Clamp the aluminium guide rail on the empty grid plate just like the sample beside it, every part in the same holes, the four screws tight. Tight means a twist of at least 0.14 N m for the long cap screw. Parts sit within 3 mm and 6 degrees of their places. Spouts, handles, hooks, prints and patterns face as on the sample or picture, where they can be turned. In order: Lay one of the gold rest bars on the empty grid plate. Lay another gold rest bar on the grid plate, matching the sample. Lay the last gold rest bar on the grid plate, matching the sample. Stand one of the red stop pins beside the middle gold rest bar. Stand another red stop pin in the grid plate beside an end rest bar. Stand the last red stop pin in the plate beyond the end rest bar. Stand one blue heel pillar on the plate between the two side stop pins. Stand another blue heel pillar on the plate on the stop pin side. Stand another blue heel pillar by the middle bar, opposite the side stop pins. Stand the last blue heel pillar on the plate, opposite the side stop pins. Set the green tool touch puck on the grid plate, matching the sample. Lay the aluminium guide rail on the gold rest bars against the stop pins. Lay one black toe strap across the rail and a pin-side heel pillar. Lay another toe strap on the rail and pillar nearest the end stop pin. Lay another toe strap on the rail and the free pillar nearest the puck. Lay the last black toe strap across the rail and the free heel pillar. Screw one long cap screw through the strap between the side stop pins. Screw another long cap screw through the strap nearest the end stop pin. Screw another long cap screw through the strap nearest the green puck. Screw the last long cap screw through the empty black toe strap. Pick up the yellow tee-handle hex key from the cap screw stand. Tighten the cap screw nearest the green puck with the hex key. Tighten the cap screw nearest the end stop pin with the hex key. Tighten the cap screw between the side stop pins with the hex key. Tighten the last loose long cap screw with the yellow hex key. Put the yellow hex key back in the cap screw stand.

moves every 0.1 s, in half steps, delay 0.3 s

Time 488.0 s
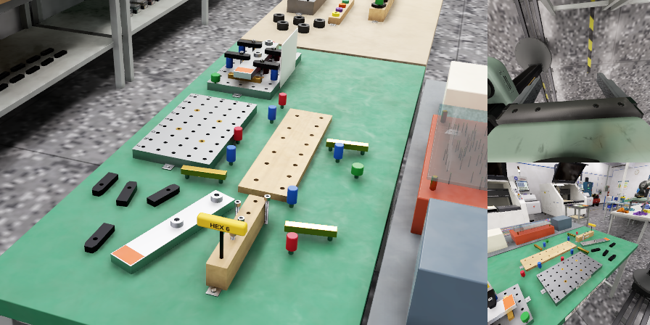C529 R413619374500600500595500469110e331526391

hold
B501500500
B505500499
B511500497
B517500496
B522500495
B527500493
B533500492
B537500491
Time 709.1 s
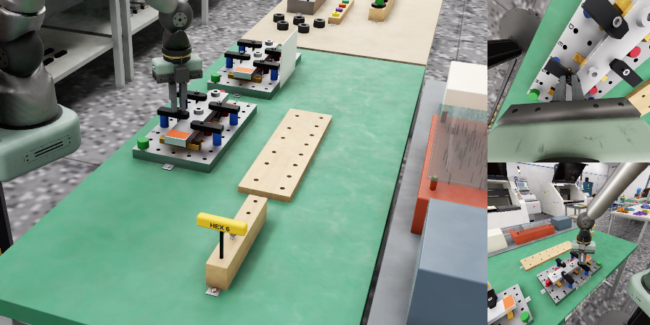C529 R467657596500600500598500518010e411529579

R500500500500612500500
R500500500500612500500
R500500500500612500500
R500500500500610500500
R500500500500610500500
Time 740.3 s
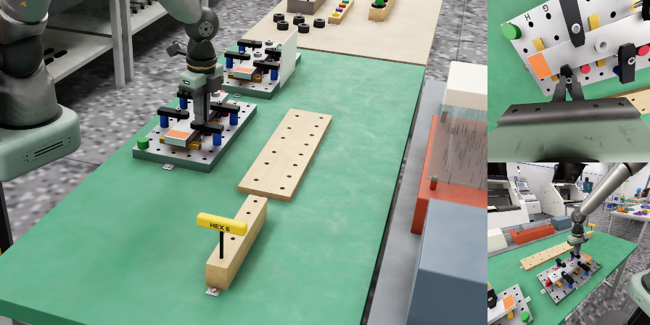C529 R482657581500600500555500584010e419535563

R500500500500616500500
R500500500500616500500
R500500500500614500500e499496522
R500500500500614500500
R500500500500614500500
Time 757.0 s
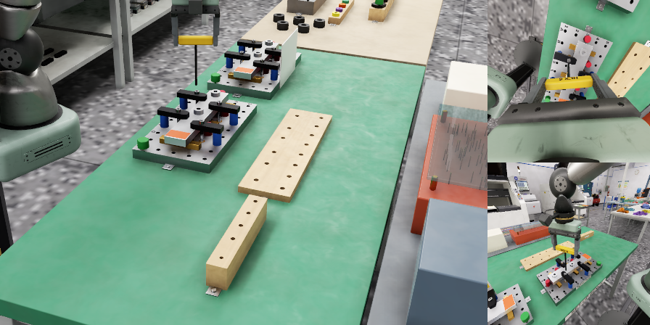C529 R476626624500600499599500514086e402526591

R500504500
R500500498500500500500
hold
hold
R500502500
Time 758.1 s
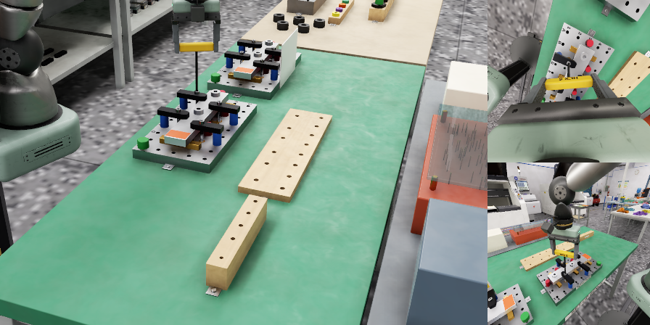C529 R476629624500600499598500517086e405526591

R500506500500544500500
R500502500500568500500
R500502500500592500500
R500502500500602502500
R500502498500606500500
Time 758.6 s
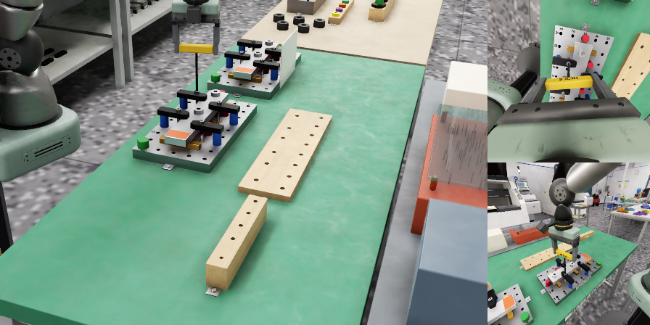C529 R476630624500600499598499482086e405527592

R500502498500606500500
R500502498500604500500
R500502498500604502500
R500502498500606500500
R500502498500606500500
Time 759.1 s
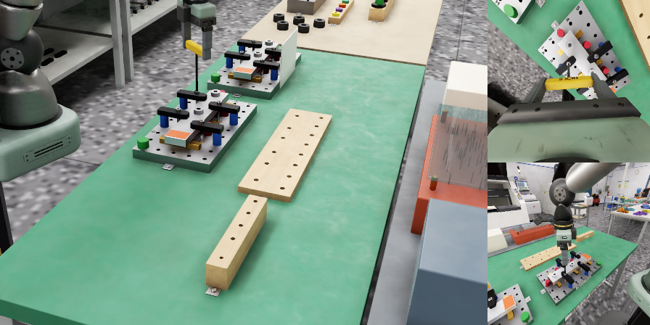C529 R476630624500600500539500408086e404527593

R500502498500602500500
R500502498500580500500
R500502498500552500500
R500502498500528500500
hold
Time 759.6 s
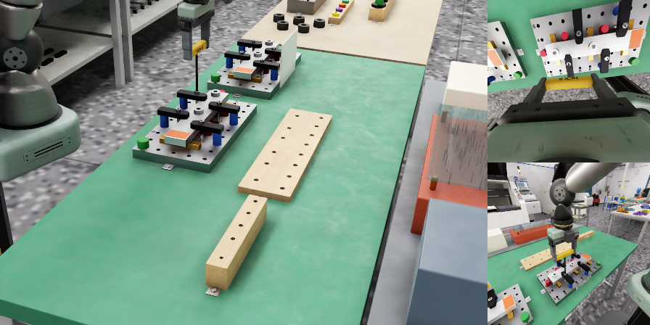C529 R476630623500600501448500414086e403526595

hold
R500502498500496500500
R500500498500488500500
R500494500498490500500
R500486500498494500500
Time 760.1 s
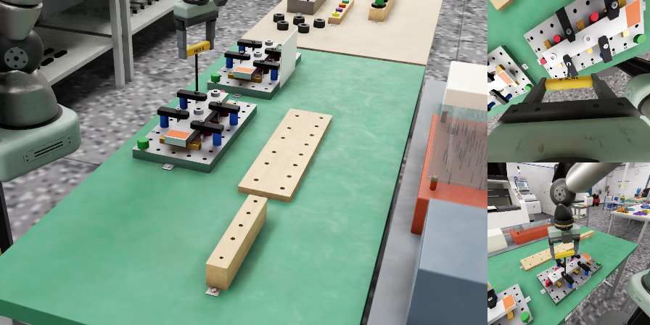C529 R476630623500600501436500423086e403526595

R500476500
R502470498500494500500
R509472493500470500500
R516480484500444500500
R521490480500434500500
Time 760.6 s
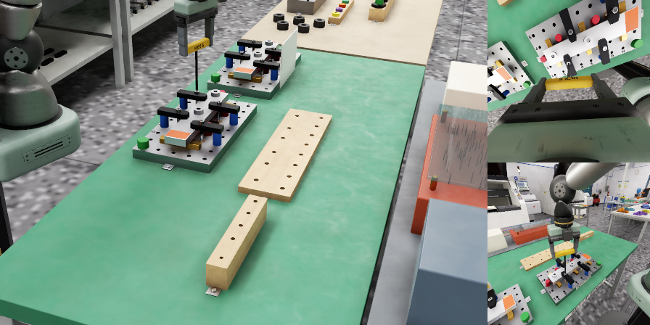C529 R476626623500600500441500419086e401526595

R519496480500432500500
R518500482500432500500
R518500482500432500500e518504488
R521502480498432500500
R521500480500432500500
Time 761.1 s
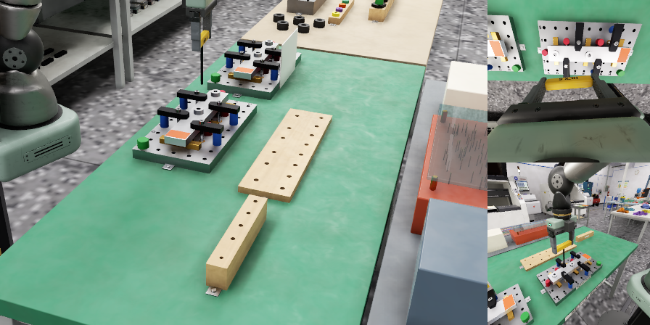C529 R481623619500600500492500400086e403526593

R518500482500432500500
R519500480500432500500
R521500480500432500500
R520502482500432500500
R518508482500434500500
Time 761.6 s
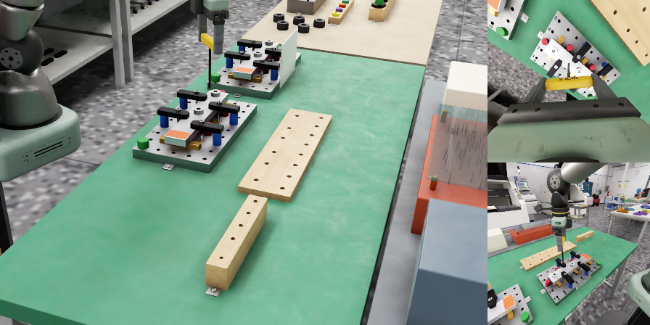C529 R486623614499600500555500416086e408527591

R516512484500442500500
R509518491500462498500
R505522495500480498500
R502518498
R502510500
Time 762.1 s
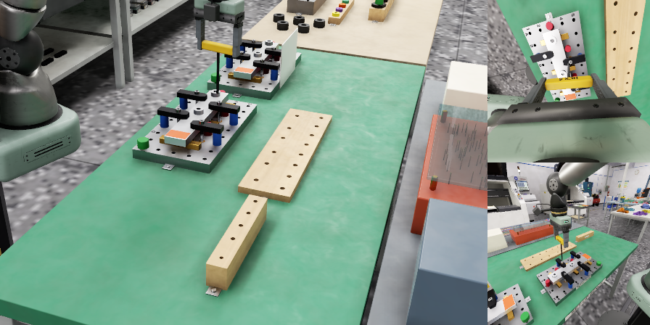C529 R491625609499600500592500461086e412529589

R500504500
hold
hold
hold
R498502500
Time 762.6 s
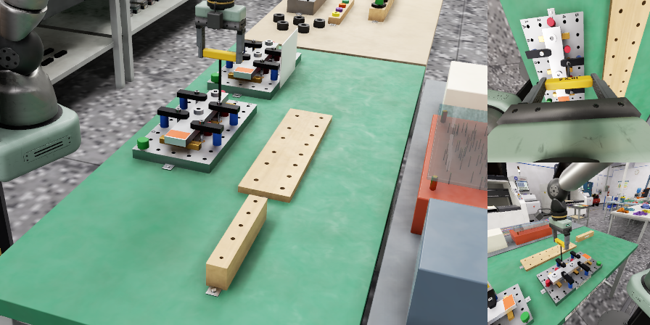C529 R492628609500600500594500467086e413529588

R498504500498498502500
R500508500
R500510500500502500500
R500510500502518500500
R500510500500532500500
R500510502500538500500
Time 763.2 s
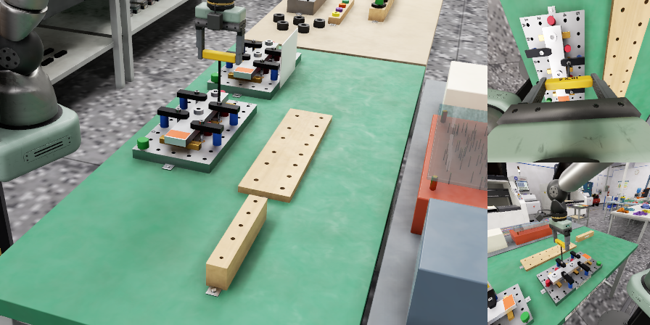C529 R491629608499600499594500467086e414530589

R500510500500544498500
R502510500502564500500
R502512500502586500500
R502512500500596498500
R500512500500596498500
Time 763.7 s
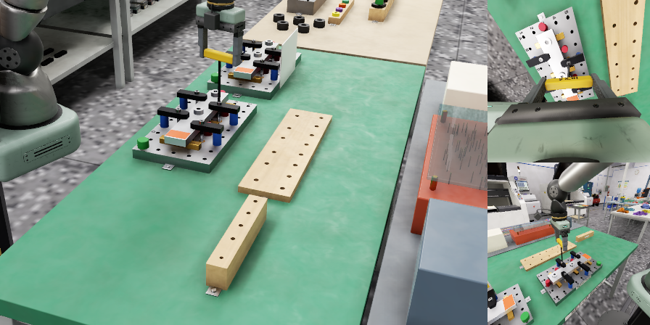C529 R491629608499600499577500437086e414530590

R500512500500596500500
R502512500500598500500
R500512500500598500500
R500512498500592498500e500502502
R500510498500572500500
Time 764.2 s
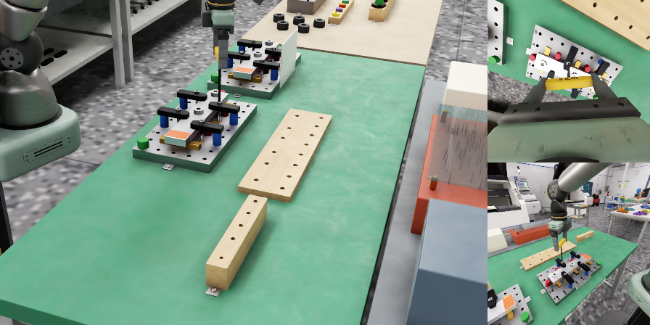C529 R492629608499600499499499400086e413530593

R500510498500550500500
R500510500500526500500
hold
hold
R500508500500496500500
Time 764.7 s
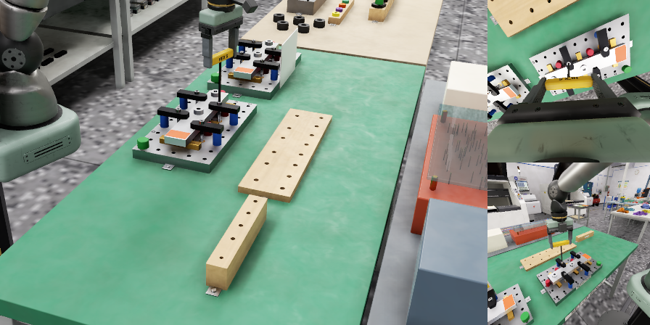C529 R492629608499600501437500422086e413530594

R500508500500490500500
R500502500
R500494500
R500480500
R500468500500494500500
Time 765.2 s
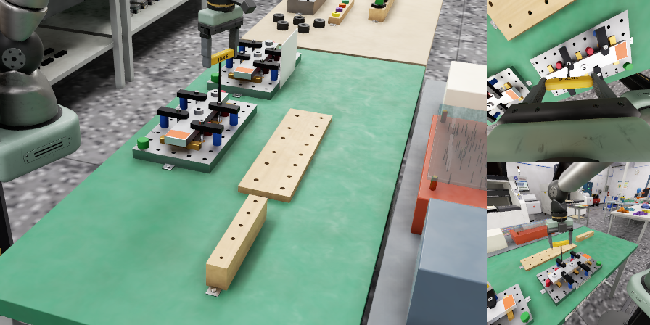C529 R492629608499600501440500420086e413530594

R500472500500470500500
R500480500500444500500
R500490500500432500500
R500496500500432500500
R500500500500432500500
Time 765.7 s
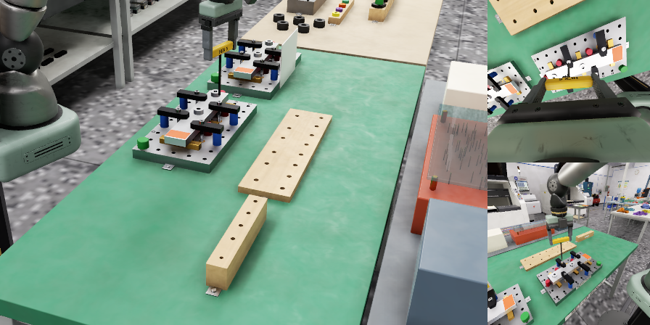C529 R492624608499600500453500411086e410529593

R500502502500432500500
R500502500500432500500
R500500500500432500500
R500500500500432500500
R500500502500432498500
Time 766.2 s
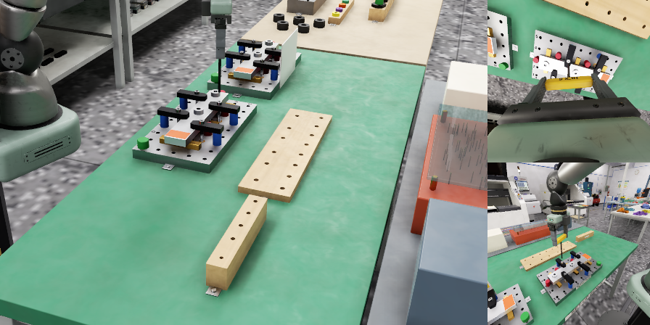C529 R492623608499600500518500402086e411529592

R500500502500432500500
R498502500500432500500
R500508500500434500500
R500512500500442500500
R500518500500460500500
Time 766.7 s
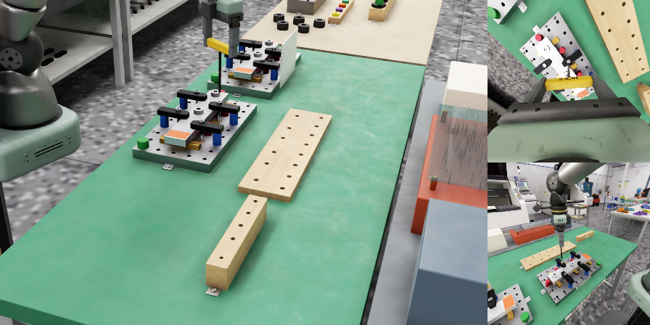C529 R492623608499600499574500433086e411529590

R500522500500480500500
R500518500500492500500
R500510500
R500504500
hold
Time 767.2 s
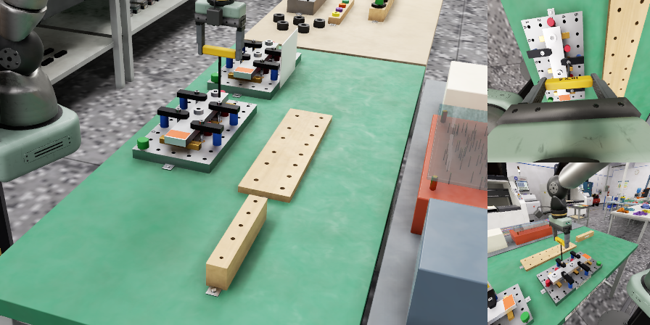C529 R492627608500600499594500467086e413529590

hold
hold
R500502500
R500506500
R500508500
R500508500500504500500
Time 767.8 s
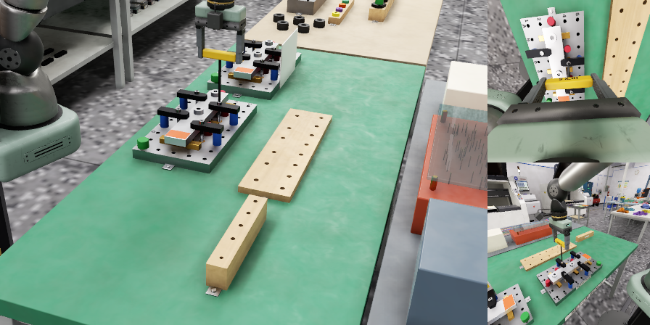C529 R492629609500600499594500467086e413530590

R500508500500518498500
R500508500500530500500
R500508500500538500500
R500508500500544500500
R500508500500564500500
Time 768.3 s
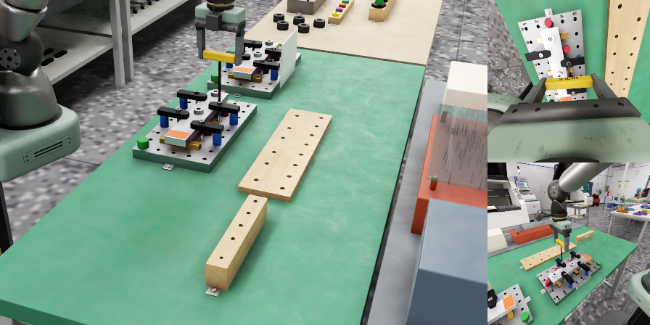C529 R492629608500600499590500456086e413530590

R502510500500584500500
R500510500500594500500e503500504
R500510498500598500500
R500508498502598500500
R500504498500596500500
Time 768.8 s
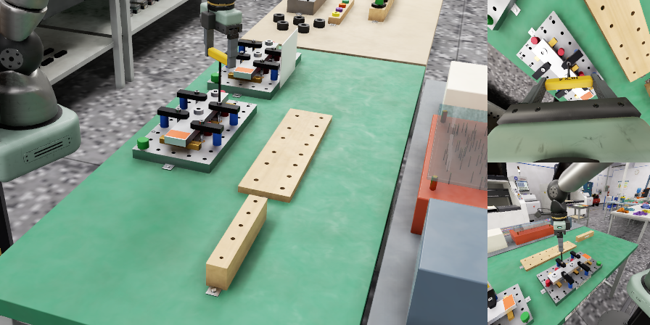C529 R492629609500600499543499410086e413530592

R500502500500596500500
R500502498500594500500
R500502500500574500500
R500502498500550500500
R500502498500528500500
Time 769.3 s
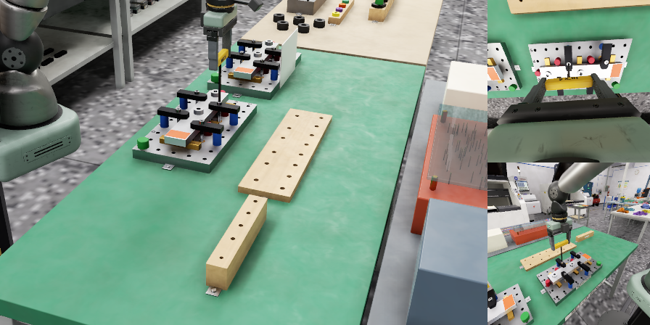C529 R492630608500600500456500410086e413530595

hold
hold
R502502500500496502500
R502500500500488502500
R500496500500490500500
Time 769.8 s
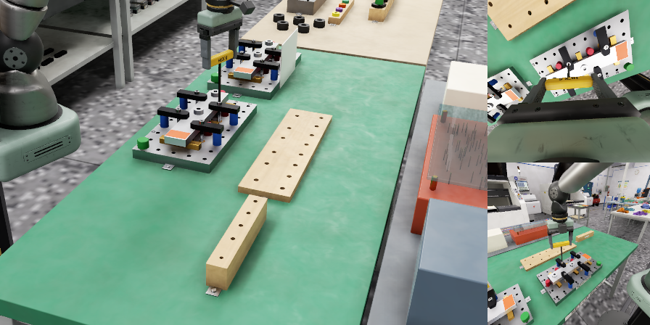C529 R492630608500600500438500422086e412529595

R500488500
R500476500
R499468496500494500500
R492470481500474500500
R489480462500452500500
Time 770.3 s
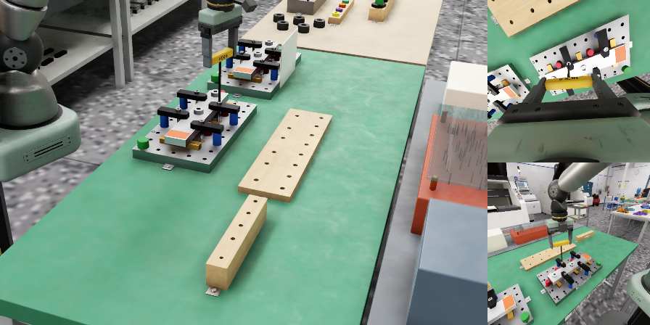C529 R492628608499600500442500418086e412529595

R486490452500440500500
R482496449500436500500
R482500449500436500500
R482500449498436500500
R482502449498434500500
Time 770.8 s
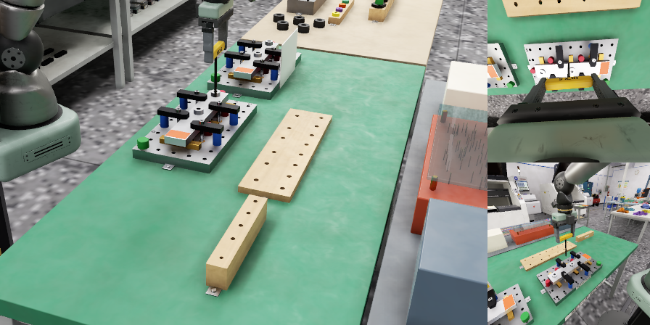C529 R488623598500600500483500401086e406527591

R482502449500434502500
R486508454500442502500
R489514462500450500500
R491520475498468500500
R496520487498486500500
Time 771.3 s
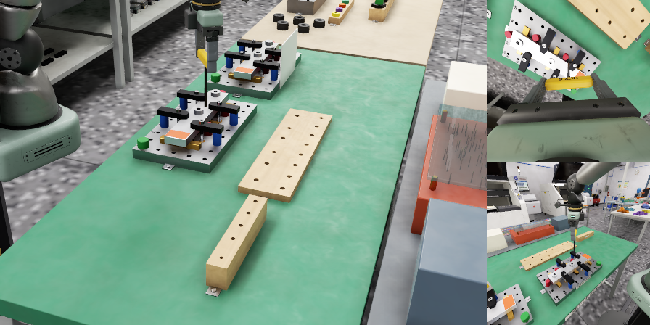C529 R484624584499600500542500409086e403526587

R498516498500494500500
R500510500
hold
hold
hold
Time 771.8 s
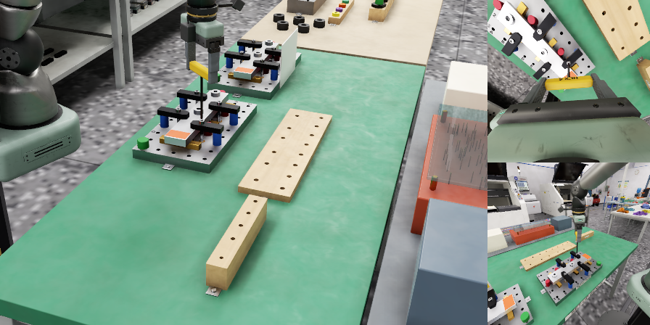C529 R482628581500600499557500418086e404526586

R500502500
R500506500
R500508500
R500508500500502500500
R500508500500516500500
R500508500500532500500
R500508500500538500500
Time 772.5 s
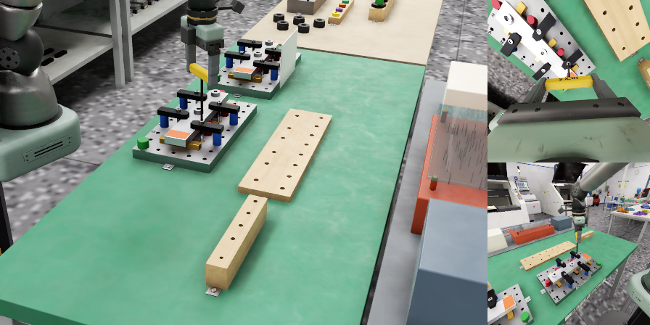C529 R482629581500600499556500417086e404526586

R500508500500542500500
R500502500500564500500
R500502498500586500500
R500502498500596500500
R500502498500598500500
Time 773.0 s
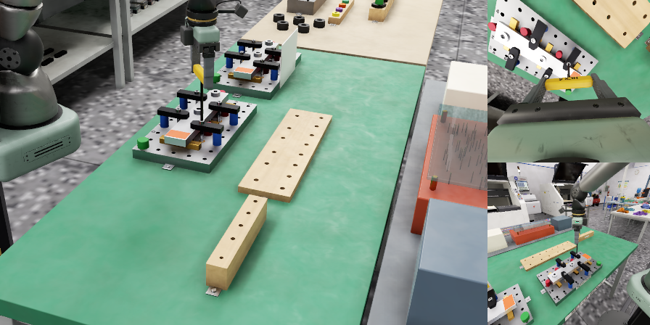C529 R482630581499600500525500403086e405526587

R500502500500596500500
R500502500500598500500
R500502500500598500500
R500502498500598500500e498500498
R500502498500600500500
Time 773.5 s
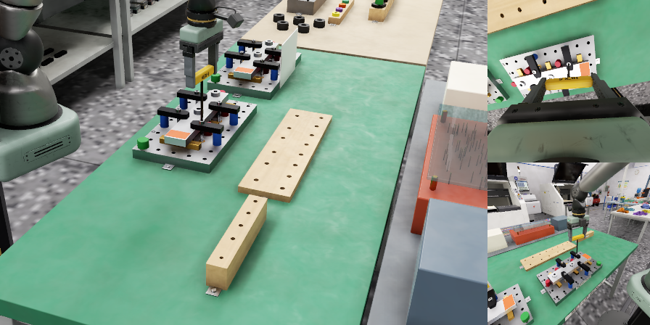C529 R482630581499600500439500421086e405526589

R498502498500596500500
R500502500500576500500
R500502498500552500500
R500502498500530500500
hold
